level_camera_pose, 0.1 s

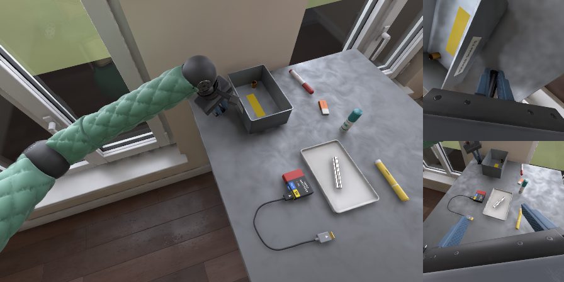R 399 359 52, -43 58 69, 73 -22 64, 110. L 0 563 469, 26 94 22, -72 34 -61, 15. Camera 604, -5 85 52, 100 6 0
R600590263457558569573478564110 L500641367526594522428534439015

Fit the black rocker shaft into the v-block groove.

L500641367526594522428534439000
